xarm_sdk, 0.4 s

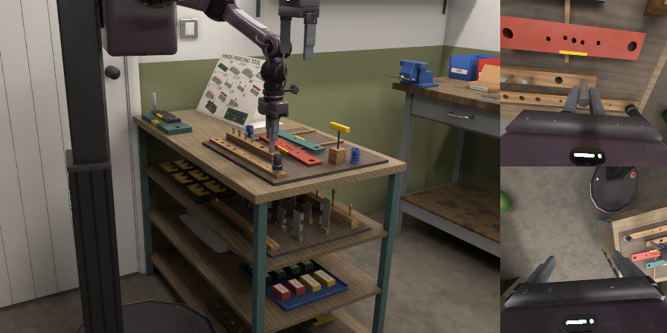R 339 -372 1236, 0 0 -100, 0 100 0, 110. L 466 53 915, 0 1 -100, 18 -98 -1, 20. Base. Camera -157 -1420 1361, 33 89 -33, 94 -34 1
right.set_servo_cartesian([339.0, -372.0, 1235.8, 179.9, -0.1, -180.0])
right.set_gripper_position(850)
left.set_servo_cartesian([465.6, 52.9, 914.8, -179.6, 0.0, 10.5])
left.set_gripper_position(152)
base.move(0.0, 0.0, 0.0)

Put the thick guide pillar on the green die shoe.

right.set_servo_cartesian([339.0, -372.1, 1235.7, 179.9, -0.1, -180.0])
left.set_servo_cartesian([466.6, 52.9, 923.5, -179.6, 0.1, 10.5])
left.set_gripper_position(0)
